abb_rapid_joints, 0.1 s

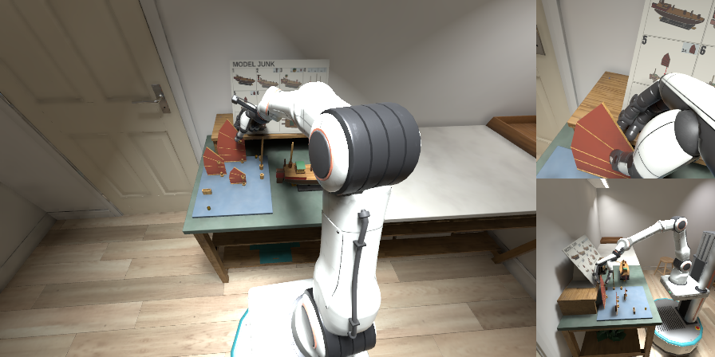R joints -5 15 98 35 29 -19, 742 175 167, 10 50 -86, 99 -10 6, 25, tips 21 44 176, 34 89 178, 9 90 178, -14 57 93, -30 55 85. Torso joints 382. Base. Head -8 47. Camera 21 146 648, 67 -10 -73, -14 -99 0
MoveAbsJ [-4.7,15.2,98.5,34.5,28.6,-19.1], vmax, fine, tool0;
g_MoveTo 24.5;
Set_thumb [21.5,43.7,176.3];
Set_index [34.0,89.2,178.3];
Set_middle [8.9,89.9,178.3];
Set_ring [-13.6,57.2,93.3];
Set_little [-30.0,55.2,84.8];
Set_torso [382.0];
Set_base [0.0,0.0,0.0];
Set_head [-8.0,47.1];

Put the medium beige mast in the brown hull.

MoveAbsJ [-4.6,13.8,95.7,28.0,32.5,-14.1], vmax, fine, tool0;
g_MoveTo 24.9;
Set_thumb [21.5,43.3,176.8];
Set_index [34.1,89.3,178.2];
Set_middle [9.0,89.6,178.2];
Set_ring [-13.7,57.0,93.3];
Set_little [-29.5,55.2,83.9];
Set_base [0.0,-0.2,0.0];
